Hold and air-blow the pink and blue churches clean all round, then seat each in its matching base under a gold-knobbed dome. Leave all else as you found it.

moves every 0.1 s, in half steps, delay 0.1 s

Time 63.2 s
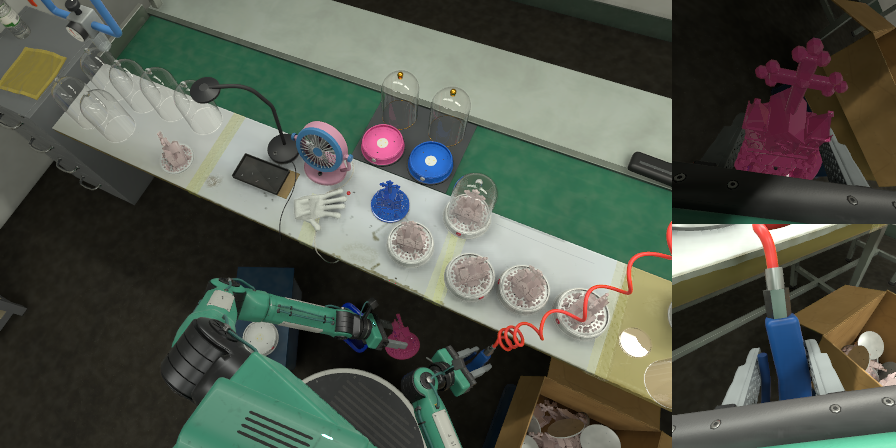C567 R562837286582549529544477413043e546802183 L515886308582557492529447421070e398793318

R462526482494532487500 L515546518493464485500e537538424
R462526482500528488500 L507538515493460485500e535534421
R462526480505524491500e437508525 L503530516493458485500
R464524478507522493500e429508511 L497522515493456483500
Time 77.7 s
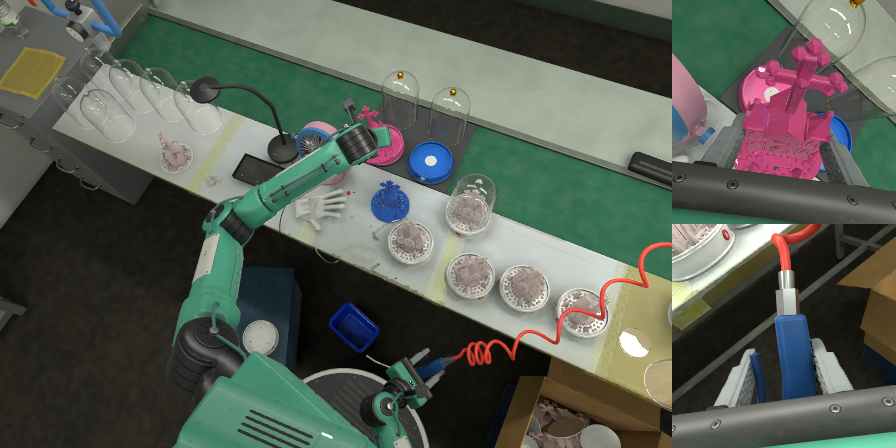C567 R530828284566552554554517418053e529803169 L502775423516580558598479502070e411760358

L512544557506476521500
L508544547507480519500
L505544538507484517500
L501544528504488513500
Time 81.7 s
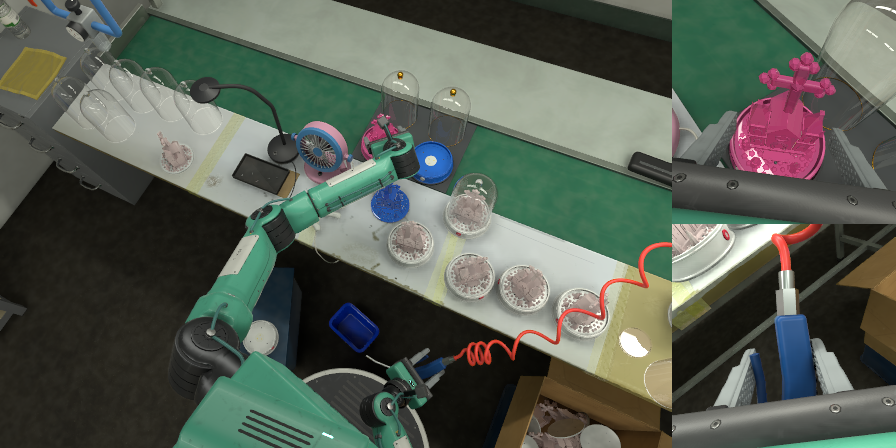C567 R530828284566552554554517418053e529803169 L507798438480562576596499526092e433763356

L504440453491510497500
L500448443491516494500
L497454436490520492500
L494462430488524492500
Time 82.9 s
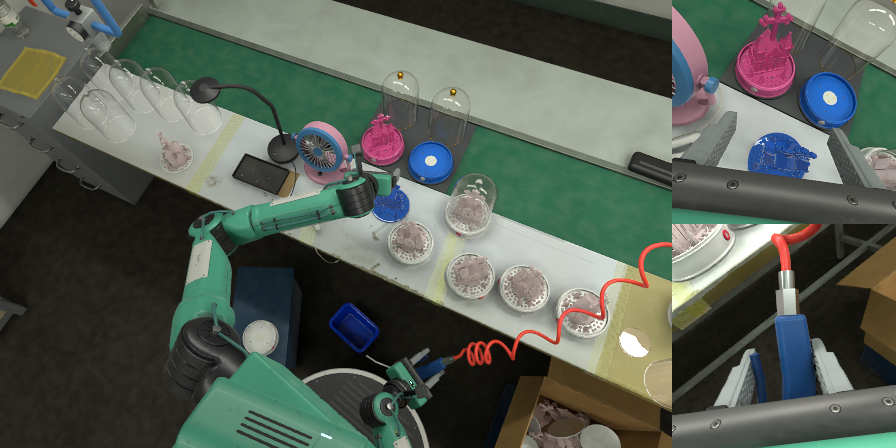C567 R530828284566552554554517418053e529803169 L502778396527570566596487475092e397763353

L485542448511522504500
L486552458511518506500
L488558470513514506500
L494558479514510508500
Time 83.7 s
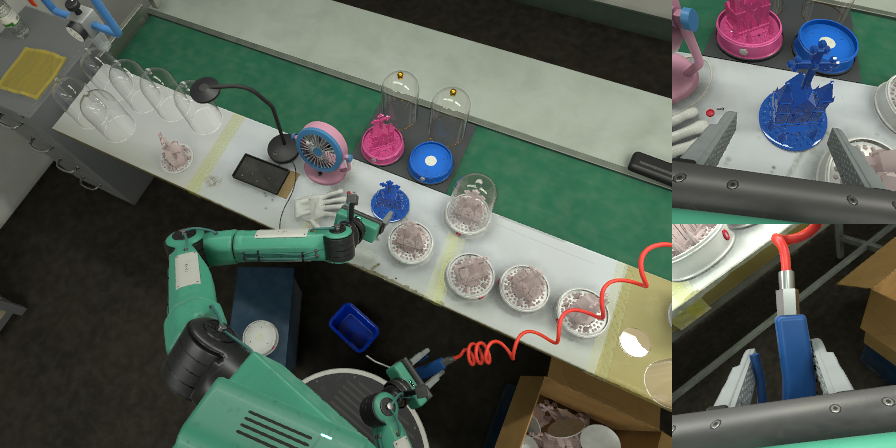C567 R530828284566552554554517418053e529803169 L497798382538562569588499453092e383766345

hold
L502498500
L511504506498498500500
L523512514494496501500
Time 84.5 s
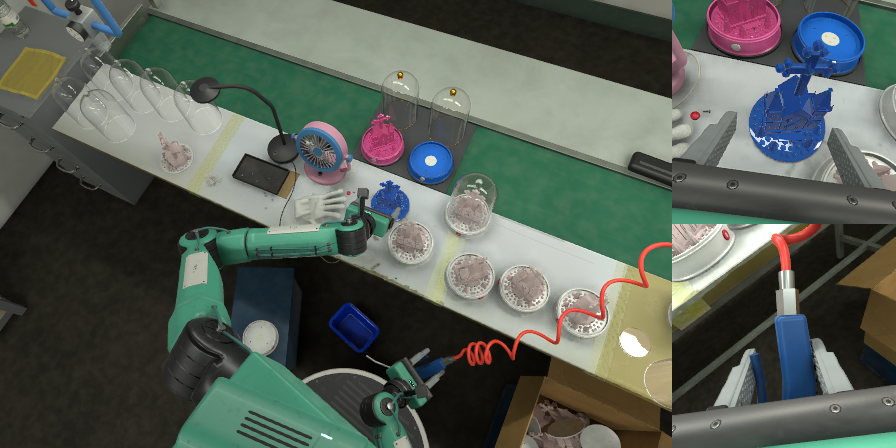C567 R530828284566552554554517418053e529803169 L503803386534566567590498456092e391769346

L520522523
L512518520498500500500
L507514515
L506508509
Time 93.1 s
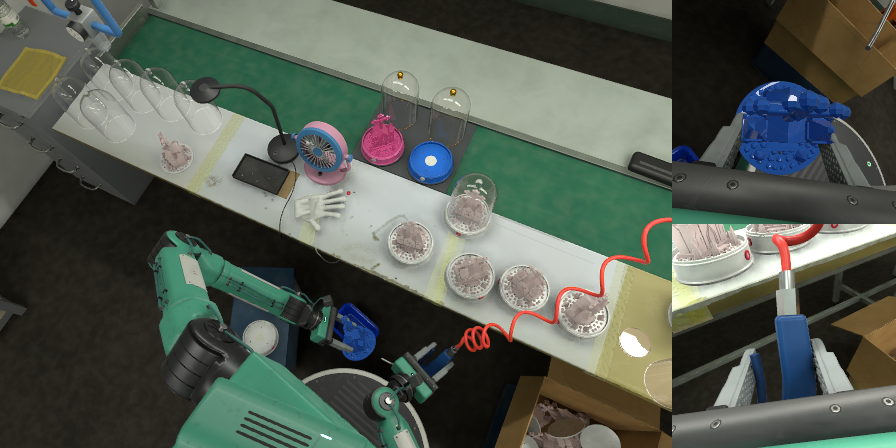C567 R536825288574538556562494422053e534804174 L477864304576556468488463408071e375764342

R502498498
L500498500
hold
R497496496497504494490 L506512497503498506500
R495496495489508484490 L513536494507492515500
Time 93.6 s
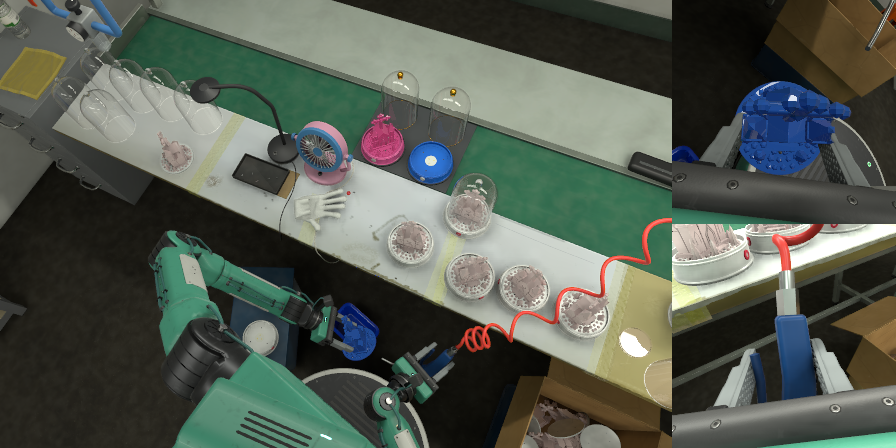C567 R536826288574538556562494422053e534804174 L477865304576556468488463408071e375764342

R493498493484514480490 L521548492507486517500
R494504489485518482500 L527544493503482516500
R495510483485518484500 L530540495496476511500
R498514478488520488500 L530536495491472508500
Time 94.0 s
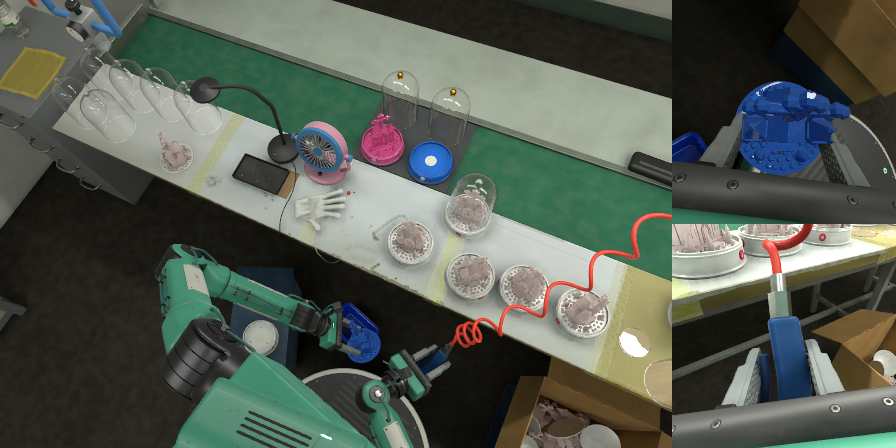C567 R535826287583533544553478418043e528805178 L482874303571566477501465406071e377772335

R500516476490522490500 L530534495489468504500
R501518473492522491500 L530532495486466499500
R503520473495520495500 L529530493485464495500
R503520473497520496500 L527526493483462495500
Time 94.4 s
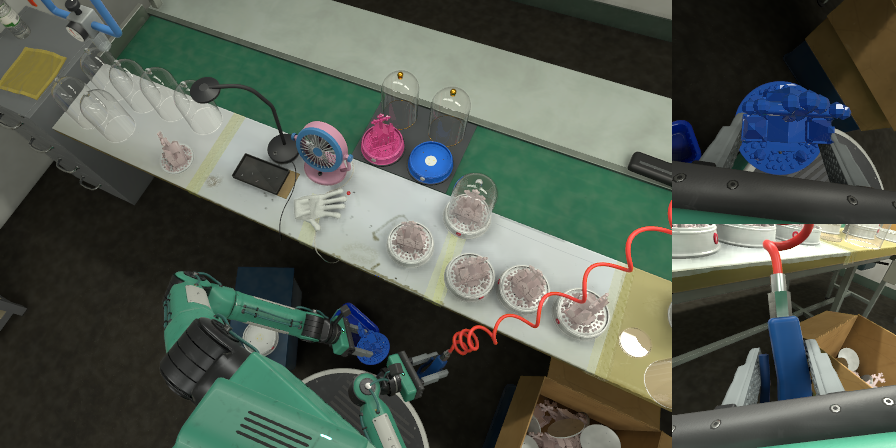C567 R535830282592529528537467413043e521806182 L488882302573567487524457413071e378784320

R503520473497520496500 L525522493482462493500
R503520473497520496500e460500501 L525520493482460491500
R505520473500518498500e455498496 L523520492482458489500
R503518473500516500500e460496495 L523518492482458489500
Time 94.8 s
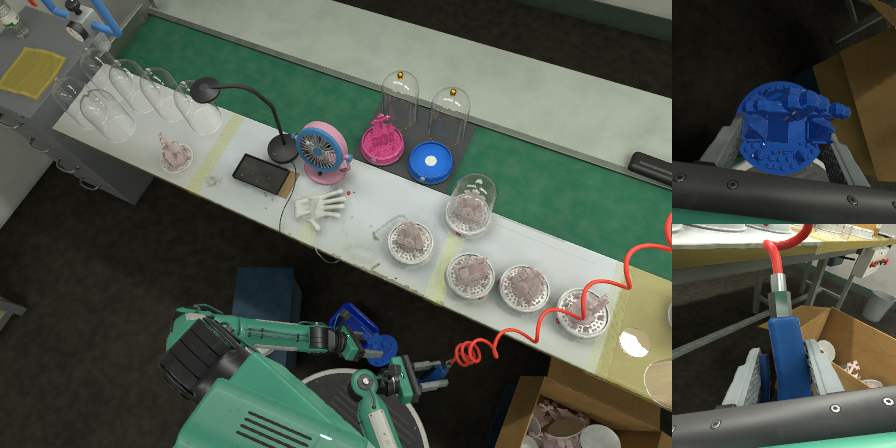C567 R536835276596526513523463410043e514807183 L494888301578562500545444431071e379794300

R503518473502514500500e464496494 L521514492479456487500
R504518475504512499500e466496494 L519510493479456487500
R502518475504510499500e475496494 L515508493479456487500
R502514479504510499500 L511508496479456485500
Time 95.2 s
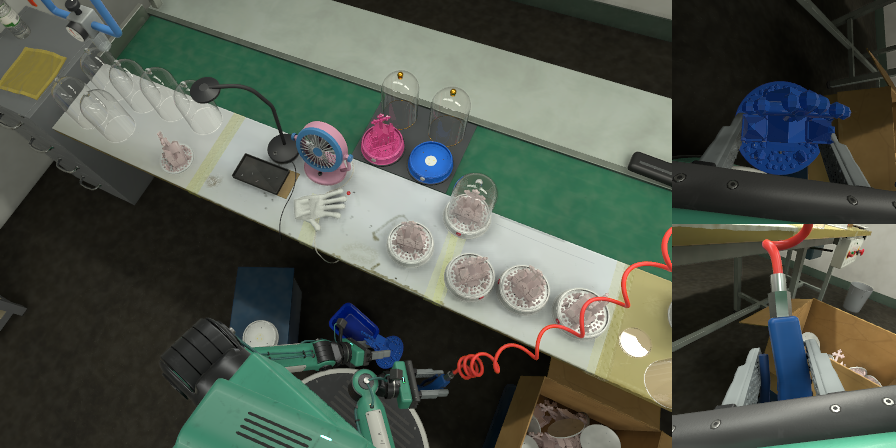C567 R537839271597526503512464408043e506806182 L498892300580557517558430458071e384800278

R502514479504510501500 L509504496479456483500
R501514482507508503500 L508502497477456484500
R499512484507506503500 L506500499474458482500e528502450
R500510486506504501500 L504498499472460481500
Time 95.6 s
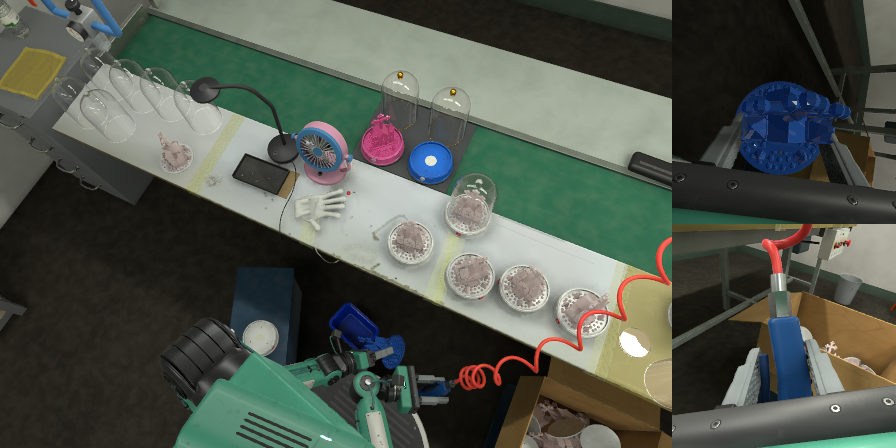C567 R537842266596526497506467406043e504805181 L500894300577553534559419492071e392802260

R498510488504504501500 L500496500472462479500
R496508491505504503500 L498494500471462477500
R495506493505504503500 L494494503469462477500
R495504495505502503500 L492494503467464475500
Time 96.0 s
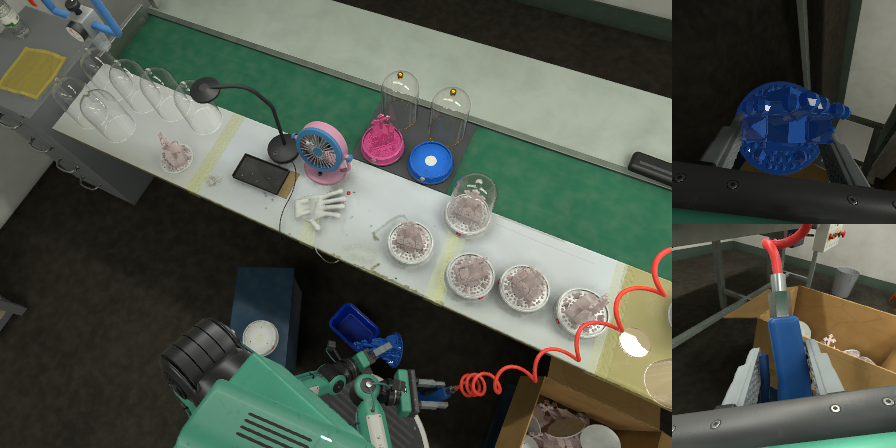C567 R537845264596528496504471404043e503805180 L500893301573550546542414527071e396802253

R496504499505500503500 L491494504467466475500
R496504501505498503500 L491494504467468473500
R494502503505496503500 L489492504465466474500
R497502505505496503500 L489494504465468474500e490496500
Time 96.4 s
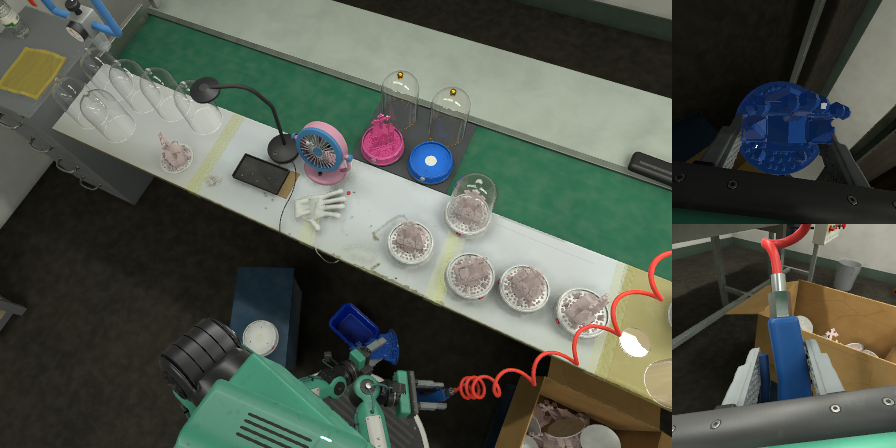C567 R536846264595530496505474404043e503805179 L498893301570550552514420558071e396801251

R499500508505496503500 L488494502465468472500e489498504
R500500510505494503500 L486494502465468472500e488496502
R500500510503492504500 L486492500465468472500e487496498
R499500508502490502500 L488492502465468472500e487496498
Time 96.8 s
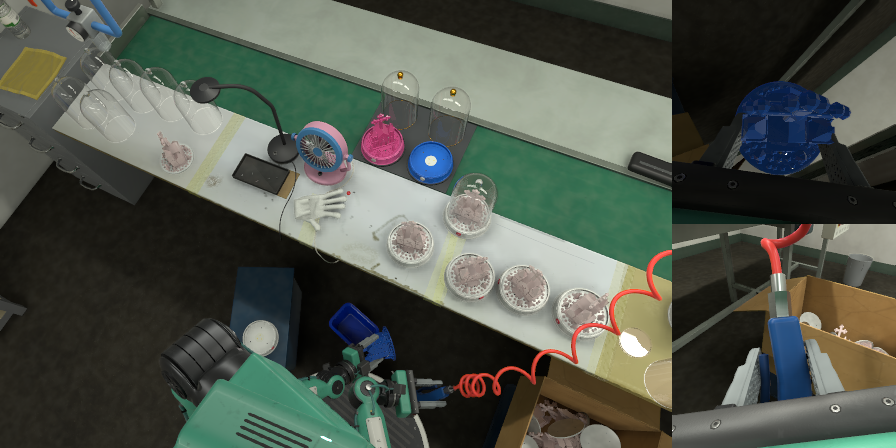C567 R536847265595533501509477403043e504805178 L495892302566551555482440578071e394800251

R499500508504490501500 L488492502465470472500e487496498
R499500508504490501500 L488492500465470472500e486494500
R498500511505490503500 L486492500463470472500e484494501
R497500509505490503500 L486492500462470470500
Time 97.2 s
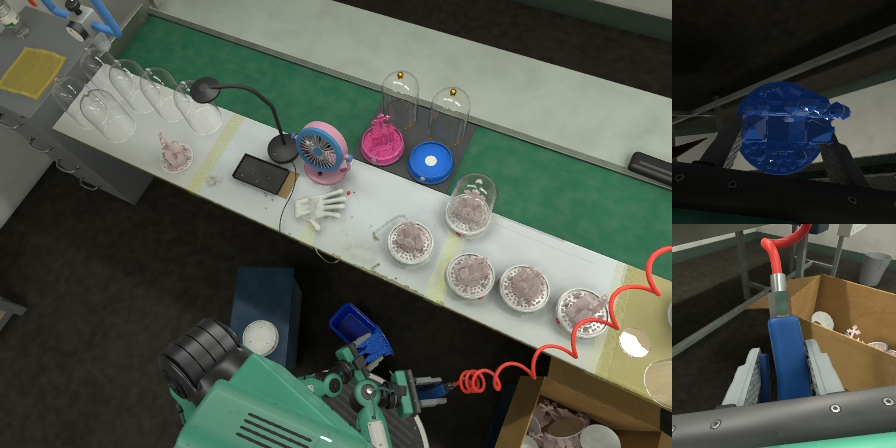C567 R536847267594534509517479404043e506805176 L492890303564552556452470582071e391799250

R497500509504488501500 L486492500464470470500
R499500506504488501500 L486492500465470472500
R499500506507490503500 L486490500465470472500
R497498505507490503500 L486490500466470469500
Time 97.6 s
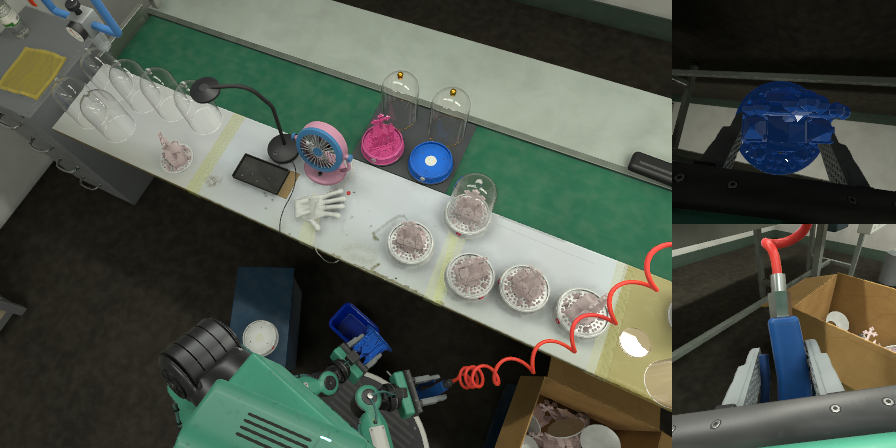C567 R535847269592535519526482405043e509805173 L489889303563554556431506572071e387798251

R497498505504490501500 L484490499466472469500
R499498504504490501500 L486490500466472471500
R499498506507490503500 L488490500466472471500
R499498504507492503500 L488490500468472471500
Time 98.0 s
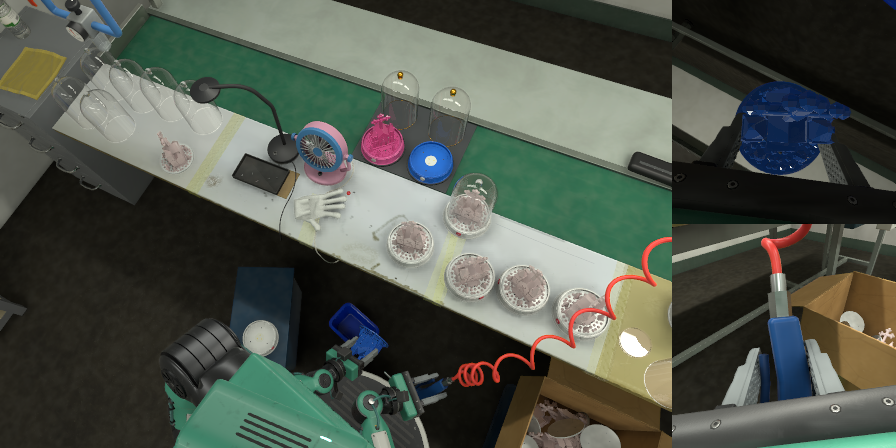C567 R535847271589535527534486407043e512804171 L485887303563555555422540548071e383797252

R499498504506492501500 L488490500469474473500
R499498504504492501500 L488492500469476473500
R501496504505492503500 L488492500469476473500
R501496504507492503500 L488490500471474475500
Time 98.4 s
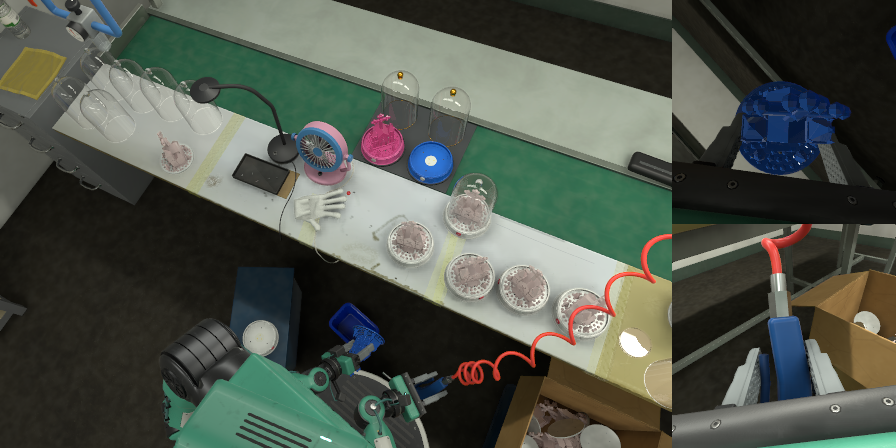C567 R535847272587536535540491409043e515804168 L483885304563556554426565519071e379795254

R498496502506492501500 L488490500471476475500
R498496502506494501500 L490490502473478474500
R498496502507496503500 L494490501473478476500
R500496502507496503500 L494492501473478476500
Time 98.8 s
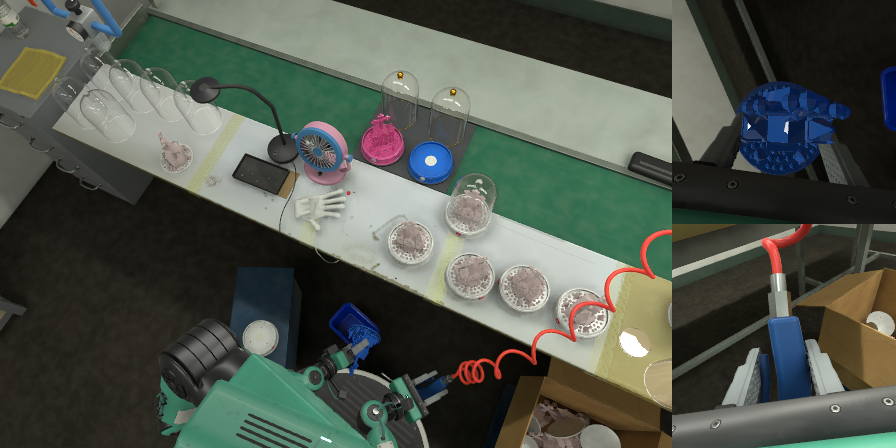C567 R535847273584535541546495411043e518803166 L480884304564555553440579490071e375794256

R500498502506496501500 L494492503473478476500
R500496502506496501500 L495490505475480476500
R500496500507498503500 L495490505476480478500
R502498498507500503500 L497490505476480478500
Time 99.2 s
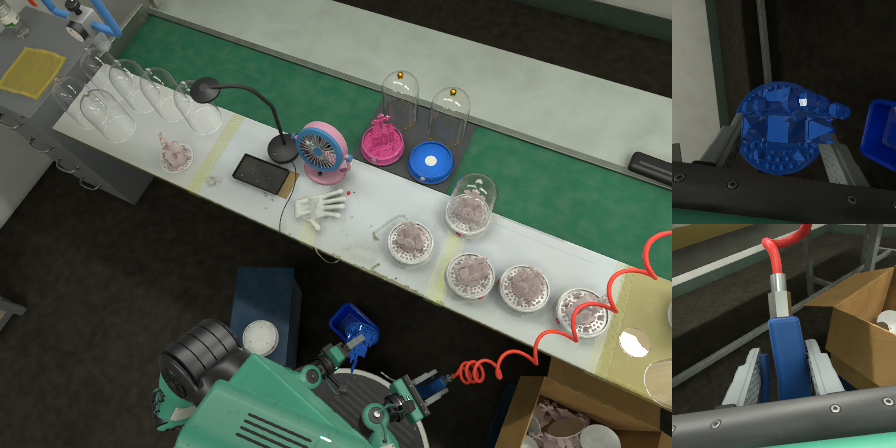C567 R535846273582534546549500413043e520803165 L479882305565555552459584464071e373793258

R499498496507502503500 L499490504476480478500
R499500496507504503500 L499490506478480480500
R499500496506504501500 L501492508480480481500
R499500496506504501500 L501492508481482483500
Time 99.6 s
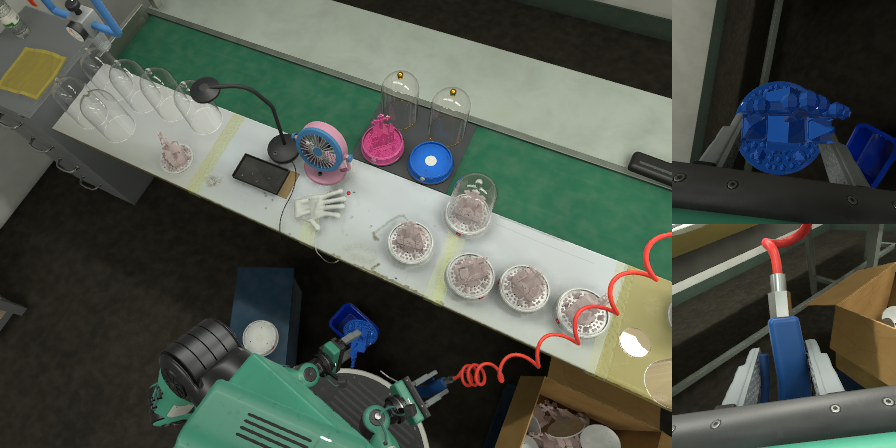C567 R535846273582534546548505412043e521802164 L478880306566554552479580444071e371792260

R499500496504504501500 L503492506483486485500
R499498496504504501500 L501494504488490488500
R497498496502504502500 L501496504495492493500
hold
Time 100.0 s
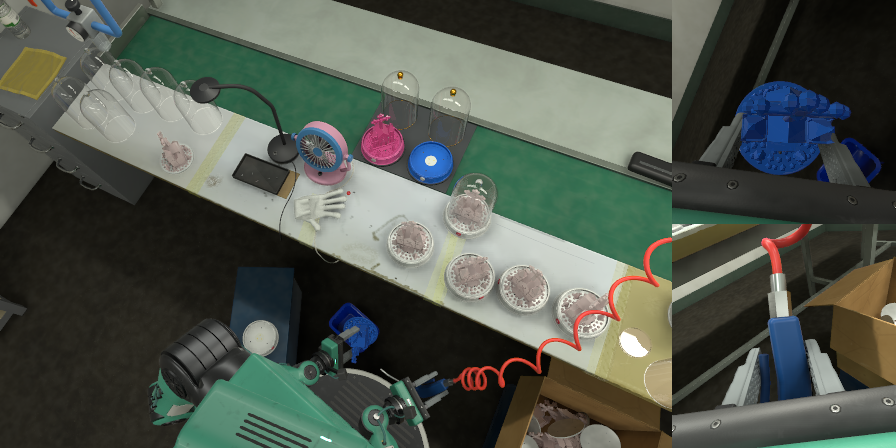C567 R535846272583532545545508411043e520803164 L479879307566553553495574432071e371792261

R500498500
hold
hold
hold
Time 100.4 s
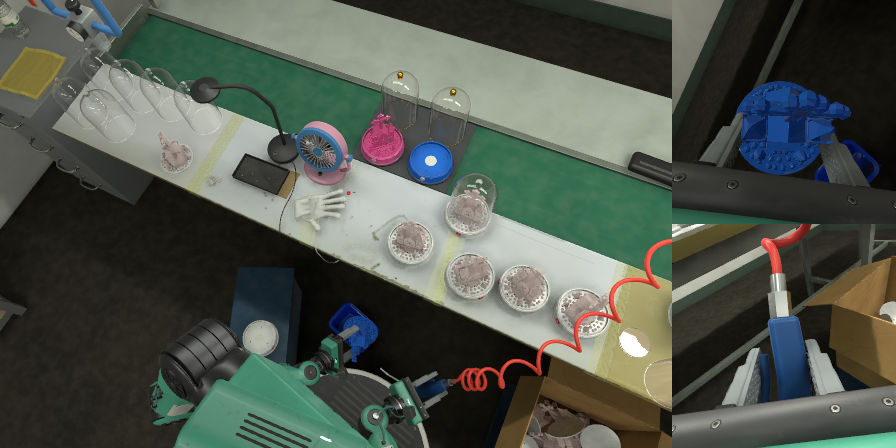C567 R535846272583533544544508411043e519803164 L479879308566553554497573432071e371792261

R510500498497510496500 L504494497505498503500
R520500496493518493500 L506494497513494506500
R517494495491518494500 L510500500521496513500e525510479
R511488494489514496500 L517506505526502520500
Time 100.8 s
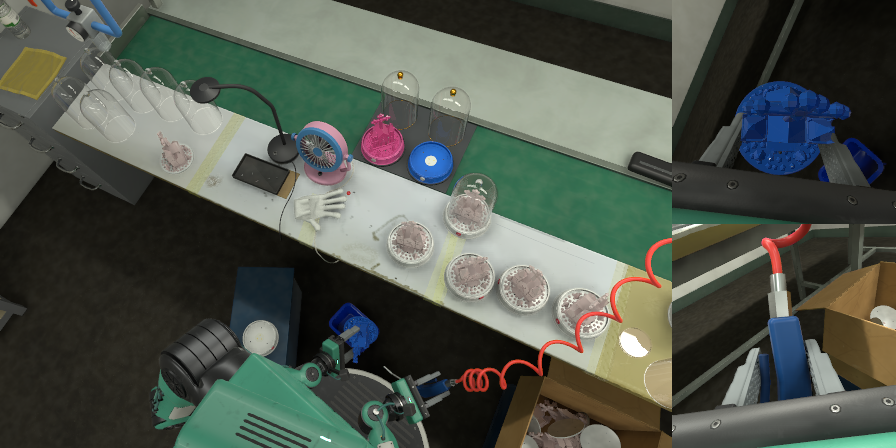C567 R537846272587531538539505408043e517803167 L479878307563552558497576435071e373793258

R507486495489510496500 L519508507529506525500
R507486493489508496500 L519508507532510529500
R506488491489508498500 L520506509532512531500
R505490491491508497500 L522502508530514529500
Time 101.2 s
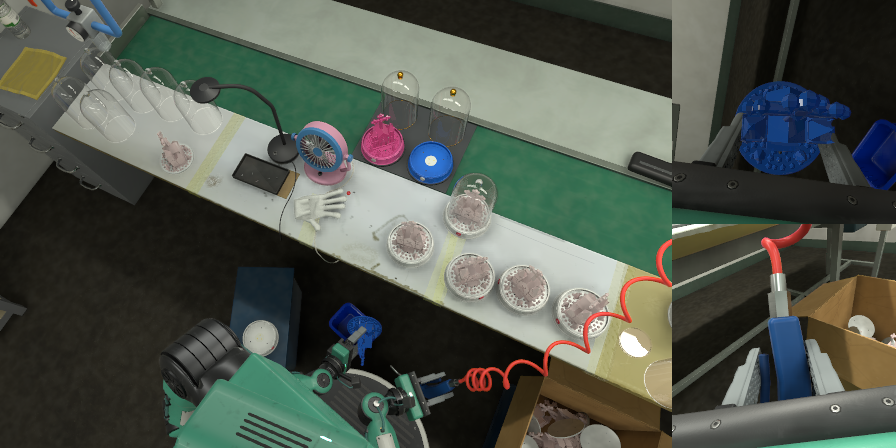C567 R539844271591531528531495405043e514804170 L483880309557549566479586454071e381796254

R505492493493508497500 L521498504528518530500
R505492495494508499500 L519496503528522530500
R505494495494506499500 L518494501530528531500e505504507
R505494495496506499500 L518492499530530533500e501504508
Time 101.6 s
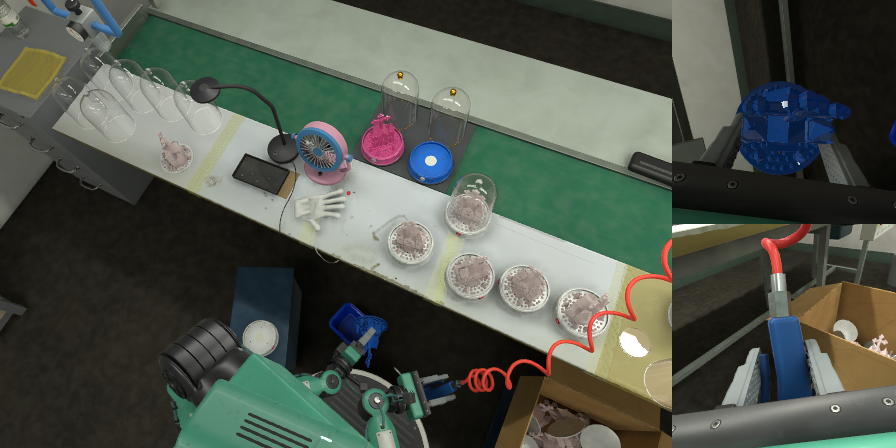C567 R541842269593531521525488404043e512804171 L488881311555547570454586478071e387798252

R504494497496506499500 L516492497533534535500e503502504
R500492498496504499500 L517494495535536538500e502500500
R498492498494504499500 L515494493540538540500
R496492501494504499500 L515494493542538541500
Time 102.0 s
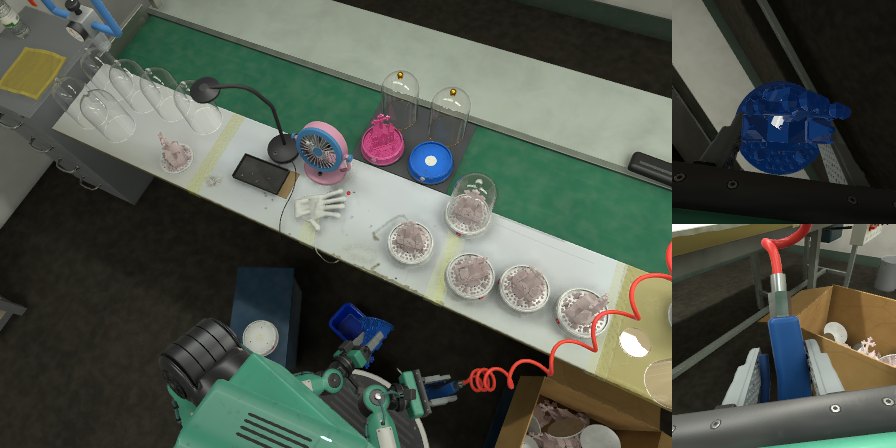C567 R541841269594531516522484404043e511804172 L492880310560545567431571514071e387799253

R496490503496502499500 L515494491544540543500
R496490501496502499500 L514494489545542545500
R494490503496504499500 L512494490547542545500
R494488503495502497500 L512494488548544544500
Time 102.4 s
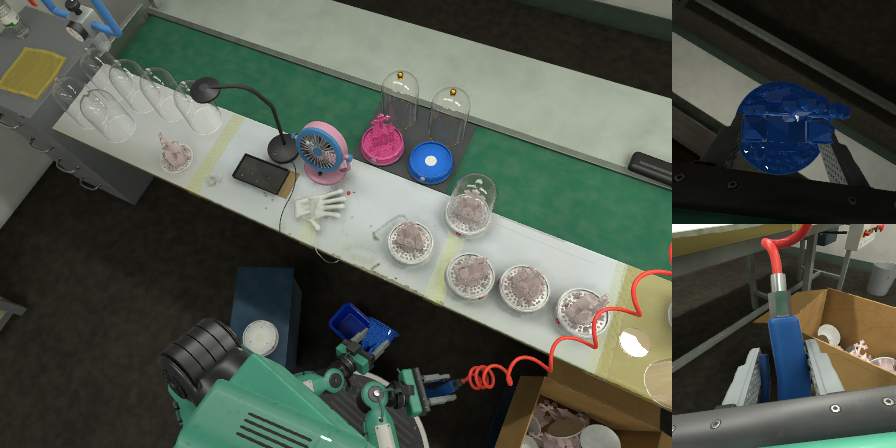C567 R541840269594531513520479404043e509805174 L495878309565544562424534555071e388799251

R494488503495502497500 L510494488550544544500
R494488503 L510494488550544544500
R497488505 L508496488550544542500
R497488505 L504494489548542540500
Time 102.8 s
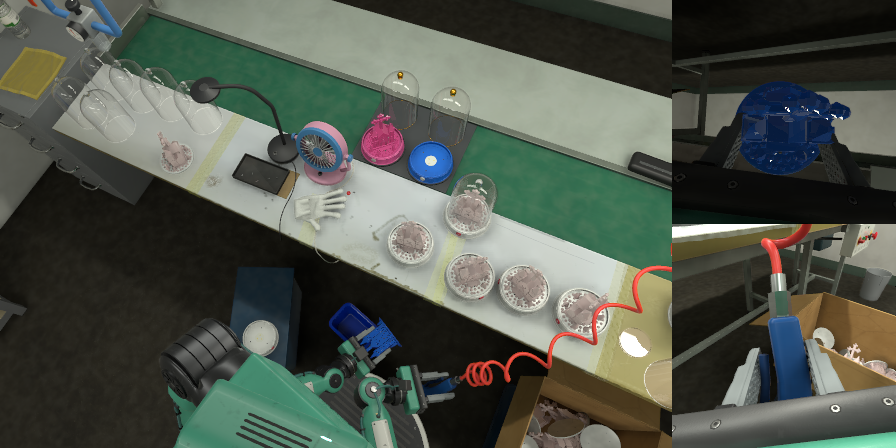C567 R540837270595530510518476405043e508805176 L497878306570544556445484582071e389798248

R497488505502500500500 L503492493545542539500
R496488503504500499500 L503492493545544539500
R496490503504500501500 L499494494545542537500
R497492505504500501500 L495494495543540535500
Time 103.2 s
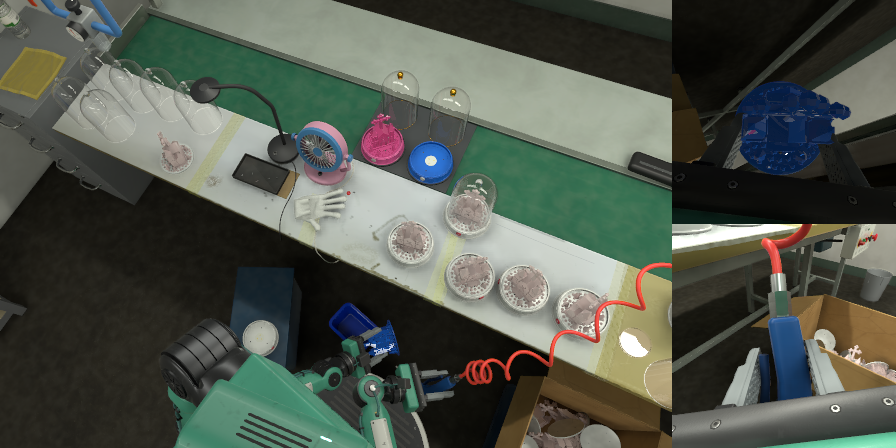C567 R539835271595529511518477404043e507805176 L498876305574547548485442580071e390797244

R499492504504500501500 L493492497541540535500
R499490504504500501500 L492490499540540533500
R499490504505498503500 L490492502540538533500
R497490505505498503500 L488494500539538536500e500494488
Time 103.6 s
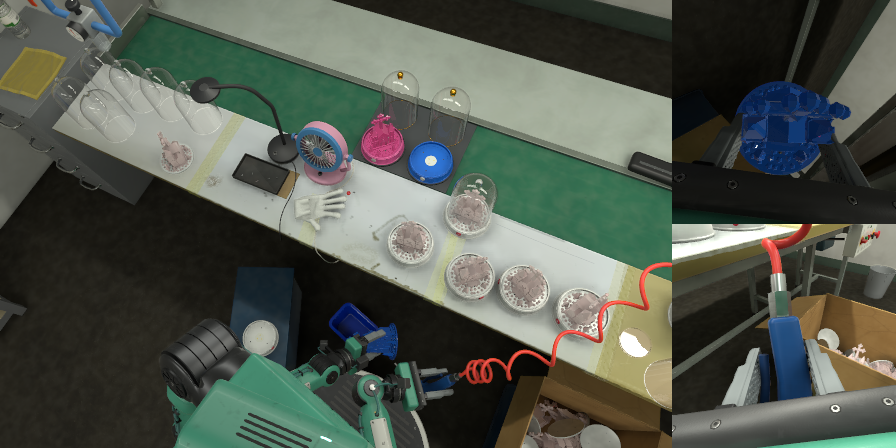C567 R539833272595530512518480404043e507805177 L497875304574553541526421555071e388796243

R496490503504498501500 L488492500541538535500
R497488505504498501500 L486492499540538533500
R497488507502496502500 L482494499540538533500
R497486509502496502500e510502500 L480494500543538535500
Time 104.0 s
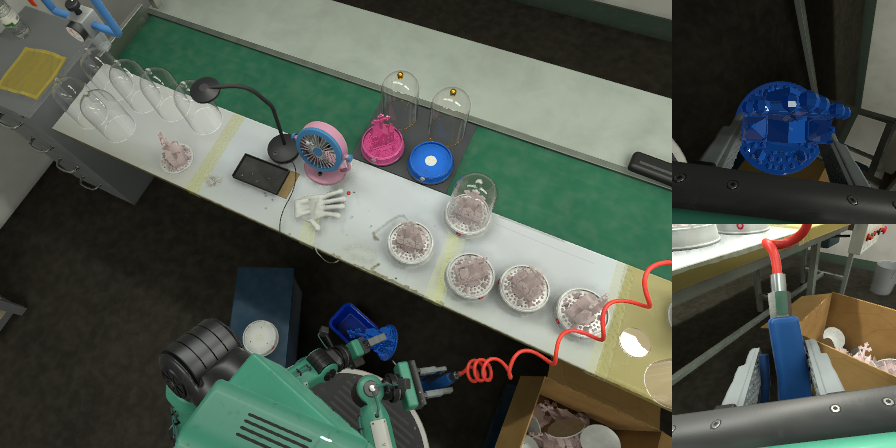C567 R538831273594531514521483404043e507805176 L494874305570561538559421517071e387795241

R497486509502494500500 L479494498545540537500
R497486509500492500500 L477494496545542535500
R495486509498490500500 L475496494543542535500
R495486509498490500500 L476496492543542535500
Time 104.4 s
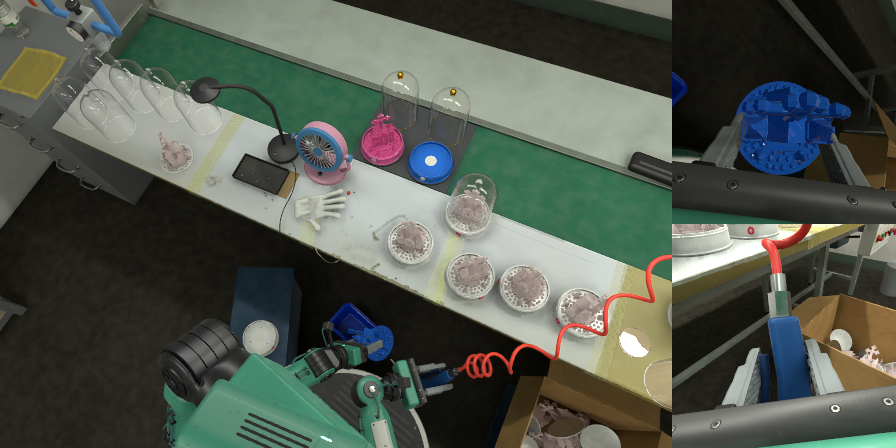C567 R538829275593532519525484405043e509805176 L489873304564566538577443471071e383793241

R498488511498490500500 L476496490542542533500e478490502
R498488511498488498500 L478496488540542529500e478490502
R495488509500488498500 L478494490535538528500e475490510
R495488507498490498510 L480494491531532525500e471492521
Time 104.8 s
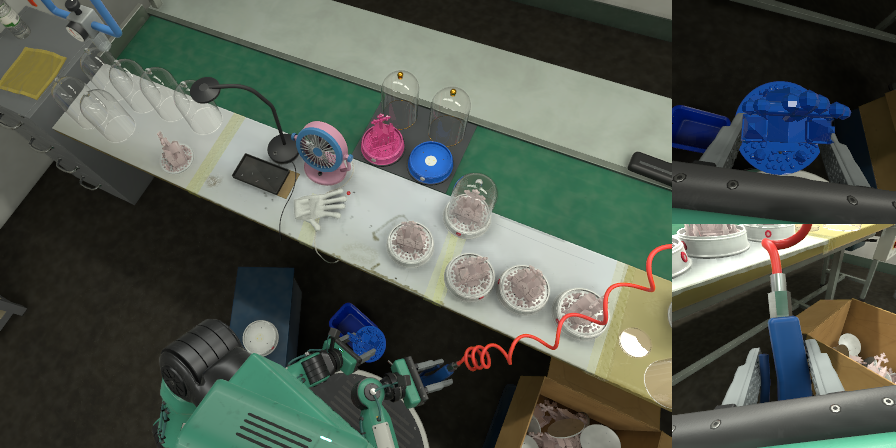C567 R537826278591533526534481408043e512805174 L483873303559570541571478433071e378791242

R495490505498492500509 L485494495526524520500e475494521
R494494501 L489492496519518515500e481496518
R498496498500498500500 L493494497510510508500e488498512
hold
